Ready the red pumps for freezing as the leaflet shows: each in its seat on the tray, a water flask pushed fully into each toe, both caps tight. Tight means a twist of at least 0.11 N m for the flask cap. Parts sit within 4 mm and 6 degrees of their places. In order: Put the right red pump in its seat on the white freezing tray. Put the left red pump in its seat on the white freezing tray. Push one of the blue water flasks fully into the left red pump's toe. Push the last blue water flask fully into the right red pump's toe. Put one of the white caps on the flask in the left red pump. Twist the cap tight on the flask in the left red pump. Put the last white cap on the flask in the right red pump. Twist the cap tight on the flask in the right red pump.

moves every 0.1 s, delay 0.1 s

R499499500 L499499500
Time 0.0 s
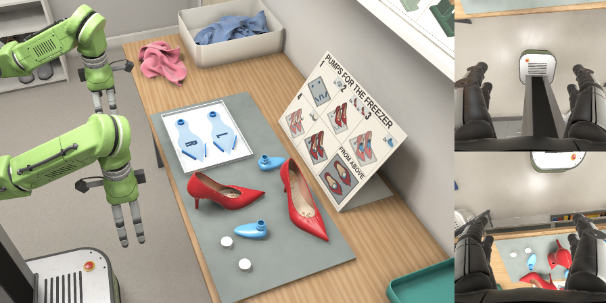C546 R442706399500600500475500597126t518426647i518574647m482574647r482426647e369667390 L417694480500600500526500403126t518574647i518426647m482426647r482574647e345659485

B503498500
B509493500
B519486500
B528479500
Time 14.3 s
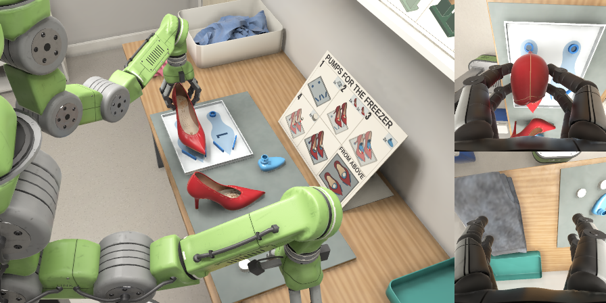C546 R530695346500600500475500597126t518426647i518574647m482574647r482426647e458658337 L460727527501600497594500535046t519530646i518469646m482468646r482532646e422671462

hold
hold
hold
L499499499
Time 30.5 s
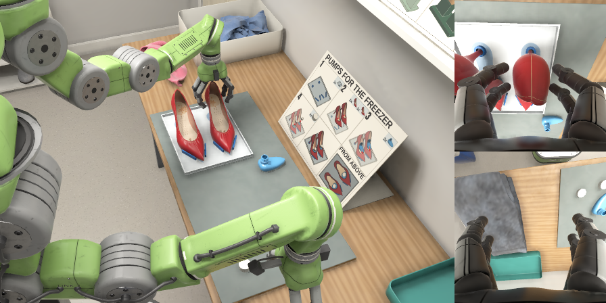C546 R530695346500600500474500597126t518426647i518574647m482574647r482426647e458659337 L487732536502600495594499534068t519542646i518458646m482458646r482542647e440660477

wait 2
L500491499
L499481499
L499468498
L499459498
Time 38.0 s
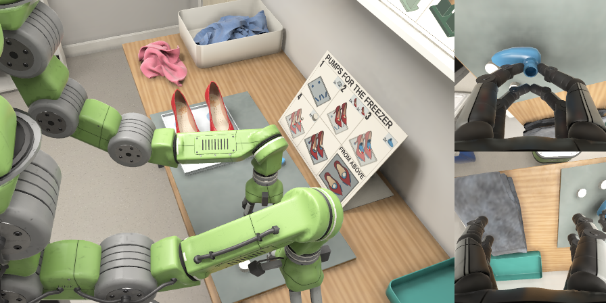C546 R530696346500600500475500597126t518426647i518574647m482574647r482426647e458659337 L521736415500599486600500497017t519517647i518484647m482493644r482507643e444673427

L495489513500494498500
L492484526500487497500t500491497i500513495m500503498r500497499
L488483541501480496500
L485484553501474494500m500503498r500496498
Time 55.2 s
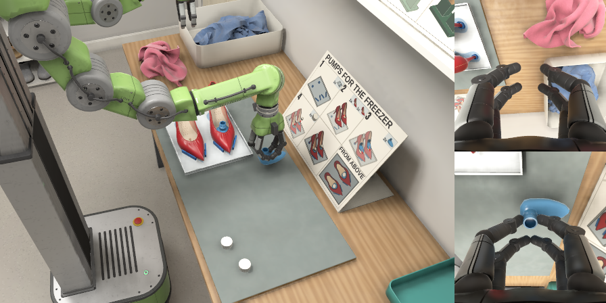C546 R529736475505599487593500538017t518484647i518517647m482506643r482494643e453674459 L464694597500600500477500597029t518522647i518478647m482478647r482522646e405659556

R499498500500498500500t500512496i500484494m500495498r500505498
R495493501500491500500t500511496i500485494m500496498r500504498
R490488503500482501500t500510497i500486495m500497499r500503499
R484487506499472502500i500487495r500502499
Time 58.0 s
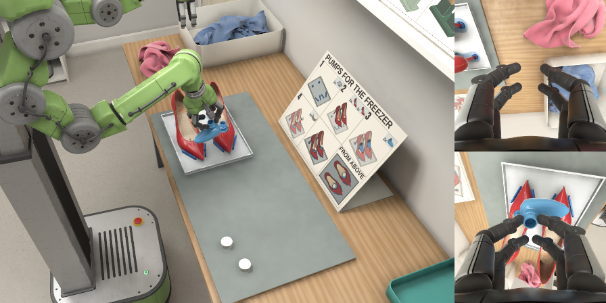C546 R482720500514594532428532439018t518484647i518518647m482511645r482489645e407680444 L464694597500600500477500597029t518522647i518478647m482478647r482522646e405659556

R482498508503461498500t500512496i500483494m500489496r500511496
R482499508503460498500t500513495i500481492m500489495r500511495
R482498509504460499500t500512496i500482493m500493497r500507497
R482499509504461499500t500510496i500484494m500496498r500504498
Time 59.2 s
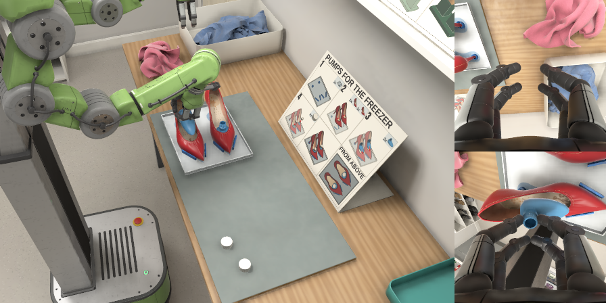C546 R463723509466589530543544421017t518484647i518517647m482508644r482492644e418674451 L464694597500600500477500597029t518522647i518478647m482478647r482522646e405659556

Rt500508497i500489496
R500500499
R500506499t500507498
R501512500i500490497
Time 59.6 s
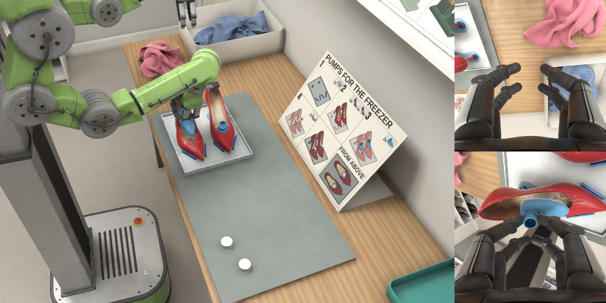C546 R463724509465589531543544421017t518484647i518517647m482508644r482493644e418674451 L464694597500600500477500597029t518522647i518478647m482478647r482522646e405659556

R500516500500499500500t500506498m500501500r500499500
R500516500i500491497
R500516499t500505498i500492497m500502501r500498501
R501515498499500500500t500504498i500493497m500503501r500497501
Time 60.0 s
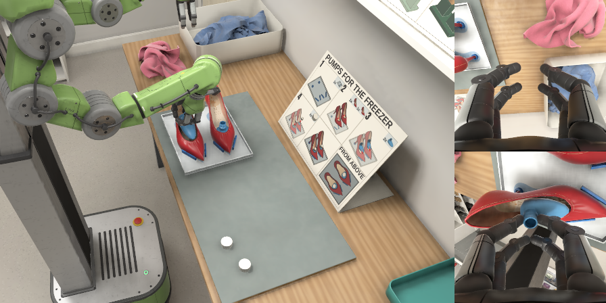C546 R463730509465589530543544421017t518484647i518517647m482508644r482492644e419676451 L464694597500600500477500597029t518522647i518478647m482478647r482522646e405659556

R501514496496501498500
R502513494494501496500m500501500
R502510495491501495500t500507498i500490497m500497499r500503499
R500507496488500494500t500510497i500486495m500493497r500507497
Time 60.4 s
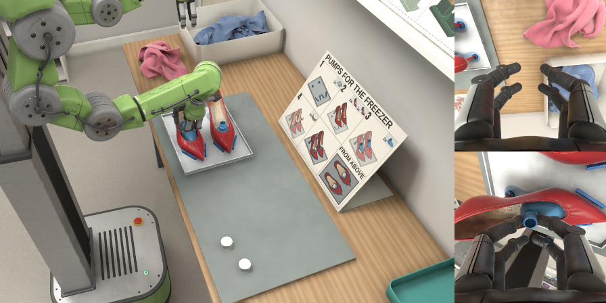C546 R464736508467591525544538419017t518484647i518517647m482510645r482490645e419677452 L464694597500600500477500597029t518522647i518478647m482478647r482522646e405659556

R499506497487500493500t500511496i500484494m500492496r500508496
R499506497487500493500t500509497i500485495m500495498r500505498
R500506496487500494500t500508497i500487495m500498499r500502499
R500505494487499494500t500507497i500488496m500499500r500501500
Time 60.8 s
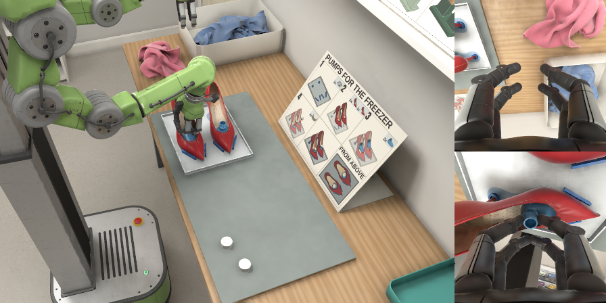C546 R465739506476597508546518413016t518485647i518517647m482506643r482494643e419676454 L464694597500600500477500597029t518522647i518478647m482478647r482522646e405659556

R500505493488498494500i500490496m500500501r500499500
R500504493490498495500t500506498i500490497m500501501
R500502495494499497500i500491497
hold
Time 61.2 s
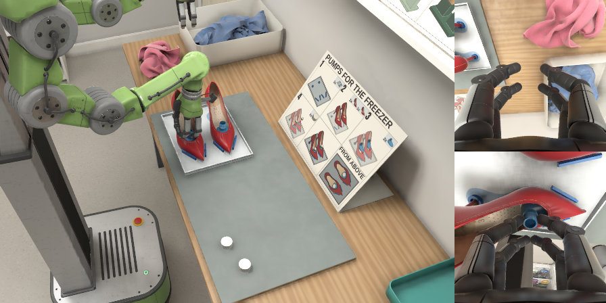C546 R465741503483598492549501413017t518484647i518517647m482507644r482492644e419676456 L464694597500600500477500597029t518522647i518478647m482478647r482522646e405659556

Rr500500501
R499500499m500501500r500499501
hold
Rt500506498i500492497
Rt500503499i500496499
Rt500501500i500499500m500499500
R499499499t500499500i500501500m500501500r500499500
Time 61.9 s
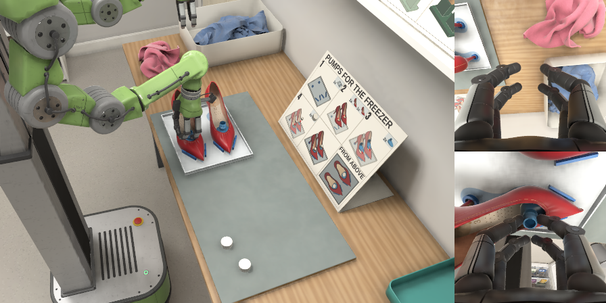C546 R465741503483598491549500413018t518483647i518517647m482508644r482492644e419676456 L464694597500600500477500597029t518522647i518478647m482478647r482522646e405659556

Rt500498500i500502500r500498500
Rt500498500i500502500m500503500r500497500
Rt500497500i500503500m500503500r500496500
Rt500496499i500505499m500509501r500491501
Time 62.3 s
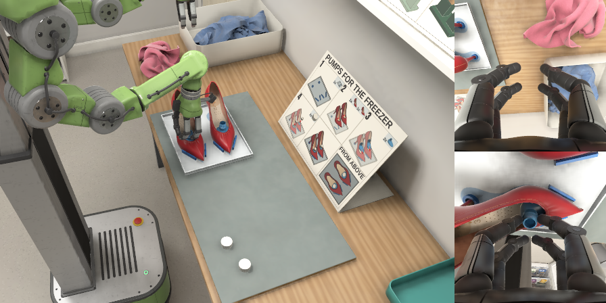C546 R465741503483598491549500413024t518480647i518520647m482511644r482488644e419676456 L464694597500600500477500597029t518522647i518478647m482478647r482522646e405659556

Ri500503500m500510502r500491502
Rm500509502r500492502
Rr500495501
Rm500503501
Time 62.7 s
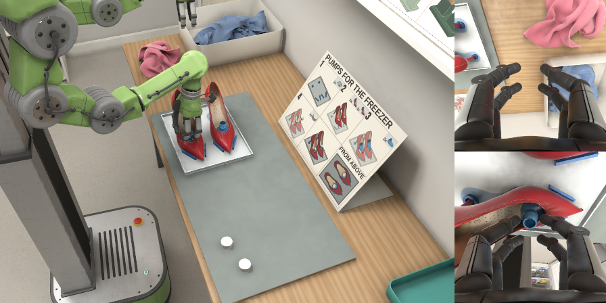C546 R465741503483598491549500413029t518478646i518522647m482520646r482479646e419676456 L464694597500600500477500597029t518522647i518478647m482478647r482522646e405659556

hold
Rr500499500
Rm500501500
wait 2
R499494499
R499489499
R500483499
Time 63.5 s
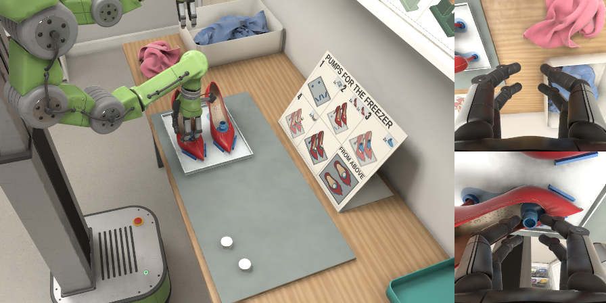C546 R465739503483598491549500413029t518478646i518522647m482522647r482478646e419675456 L464694597500600500477500597029t518522647i518478647m482478647r482522646e405659556

R499480499
R499479499
R499481499
R499488499
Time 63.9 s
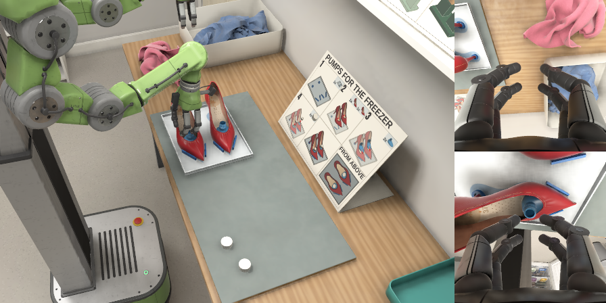C546 R465732503483598491549500413029t518478646i518522647m482522647r482478646e419672456 L464694597500600500477500597029t518522647i518478647m482478647r482522646e405659556

hold
R499499499
hold
R500499497t500502500i500498499m500499500r500501500
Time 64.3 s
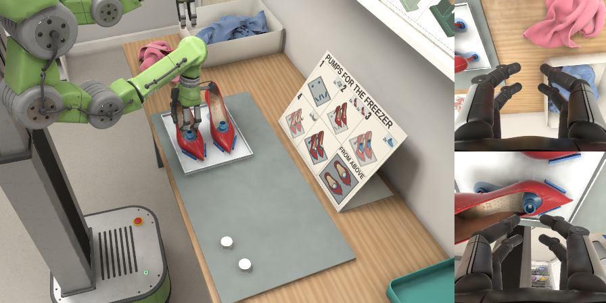C546 R465730503483598491549500413029t518478646i518522647m482522647r482478646e419671456 L464694597500600500477500597029t518522647i518478647m482478647r482522646e405659556

R504500487500502499500t500503499i500494498m500495499r500505499
R510500474501505498500t500502500i500498500m500499500r500501500
R516500458501508498500t500503499i500495499m500495499r500505499
R521500446501511498500t500500501i500502501m500501501r500499501
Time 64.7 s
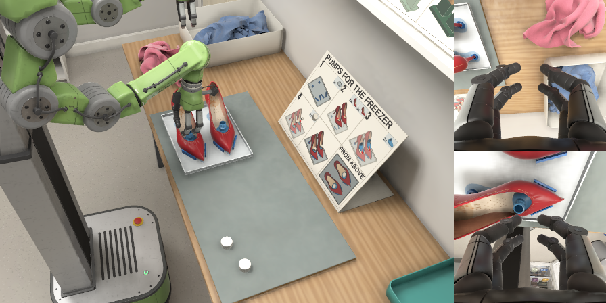C546 R469730494484599493543500410023t518480646i518519646m482519646r482481646e417671452 L464694598500600500477500597029t518522647i518478647m482478647r482522646e405659556

R523501440501512497500
R524501438500512497500
R524501438500512497500m500501500
R524501438500512497500r500499500
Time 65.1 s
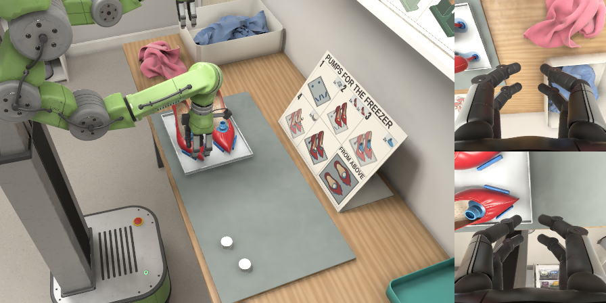C546 R480730466487599498525501403025t518480647i518520647m482520647r482480647e414672446 L464694597500600500477500597029t518522647i518478647m482478647r482522646e405659556

R525501438499512496500
R525502438499512496500
R525502437499512496500
R525502437499512496500
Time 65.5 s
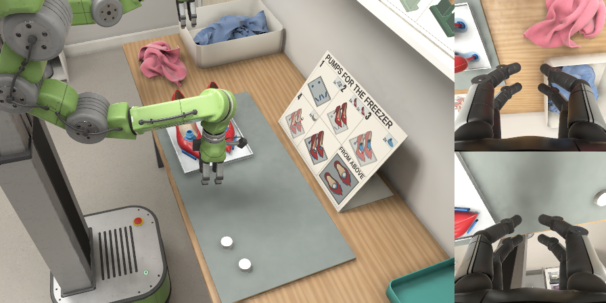C546 R490731441492600500508501400025t518480647i518521647m482520647r482480647e417672444 L464694597500600500477500597029t518522647i518478647m482478647r482522646e405659556

R524503438499512497500
R524503438499512497500
R525504438499512496500
R525505438498513496500
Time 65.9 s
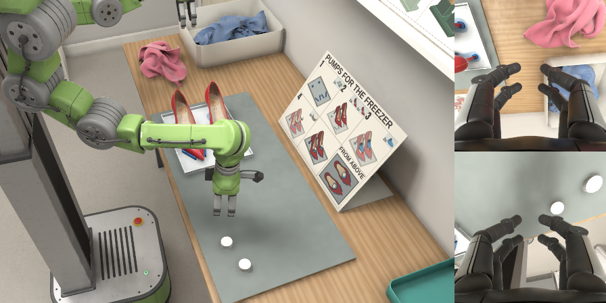C546 R499733419495600502493501400025t518480647i518521647m482520647r482480647e428672438 L464694597500600500477500597029t518522647i518478647m482478647r482522646e405659556

R524507440498513496500
R523508443498511496500
R518510454498509497500
R512511467499506498500
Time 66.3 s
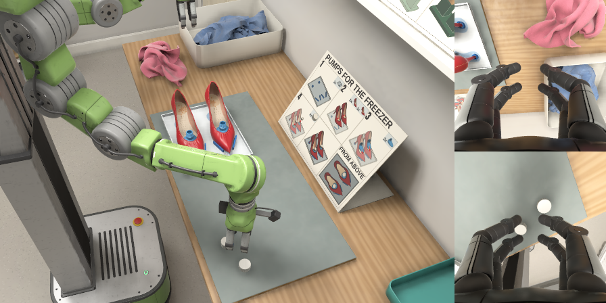C546 R508736396499600501477500403025t518480647i518521647m482520647r482480647e439671429 L464694597500600500477500597029t518522647i518478647m482478647r482522646e405659556

R506508484499503498500
R502502494
hold
hold
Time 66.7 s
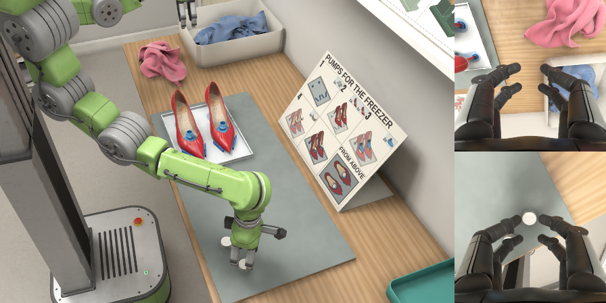C546 R510739392500600500474500403025t518480647i518521647m482520647r482480647e441671426 L464694597500600500477500597029t518522647i518478647m482478647r482522646e405659556

hold
hold
hold
R499499501
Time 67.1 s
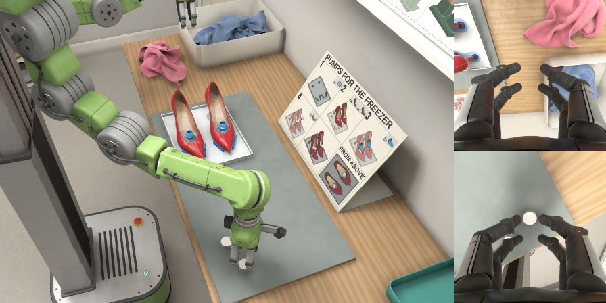C546 R510739392500600500475500403025t518480647i518521647m482520647r482480647e441671427 L464694597500600500477500597029t518522647i518478647m482478647r482522646e405659556

hold
hold
hold
R499508501500501500500
